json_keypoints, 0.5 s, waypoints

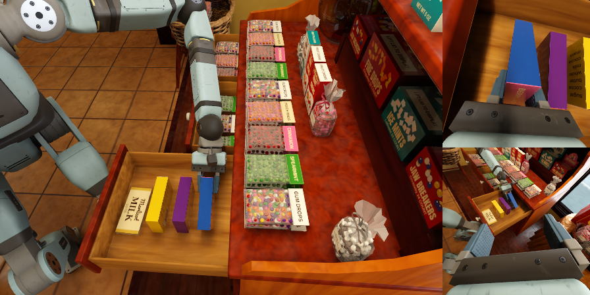R 544 -53 1157, -3 91 -41, 91 19 36, 94. L 494 412 770, 52 -52 -68, -71 -70 0, 35. Camera 820 210 1443, -48 38 -79, 66 75 -4
{"right": {"points": [547.7, -162.7, 1206.2, 492.1, -64.4, 1136.2, 596.1, -42.4, 1177.3]}, "left": {"points": [432.1, 475.3, 851.4, 474.5, 393.2, 770.1, 513.4, 431.5, 770.1]}}

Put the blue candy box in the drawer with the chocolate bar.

{"right": {"points": [548.2, -162.6, 1206.2, 492.6, -64.4, 1136.1, 596.6, -42.3, 1177.2]}, "left": {"points": [434.1, 474.1, 828.3, 466.6, 406.0, 731.7, 501.8, 440.9, 731.7]}}
